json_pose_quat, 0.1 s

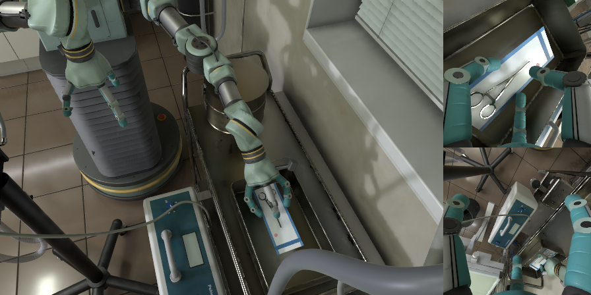R 539 45 1018, 0 0 -100, 0 100 0, 142, tips 0 -82 147, 71 41 147, -71 41 147. L 826 405 790, 67 16 -73, 74 -15 65, 56, tips 0 29 144, 38 -13 146, -37 -13 146. Camera 1171 157 1612, -57 17 -80, 29 96 0
{"right": {"position": [0.539, 0.045, 1.018], "rotation": [0.001, 0.000, -1.000, 0.001], "gripper": 0.142, "thumb": [0.000, -0.082, 0.147], "index": [0.071, 0.041, 0.147], "middle": [-0.071, 0.041, 0.147]}, "left": {"position": [0.826, 0.405, 0.790], "rotation": [0.181, 0.686, 0.627, 0.322], "gripper": 0.056, "thumb": [0.000, 0.029, 0.144], "index": [0.038, -0.013, 0.146], "middle": [-0.037, -0.013, 0.146]}}

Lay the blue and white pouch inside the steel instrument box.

{"right": {"position": [0.539, 0.045, 1.017], "rotation": [0.001, 0.000, -1.000, 0.000]}, "left": {"position": [0.826, 0.405, 0.788], "rotation": [0.181, 0.686, 0.626, 0.323], "gripper": 0.041, "thumb": [0.000, 0.028, 0.143], "index": [0.018, -0.010, 0.141], "middle": [-0.017, -0.010, 0.142]}}
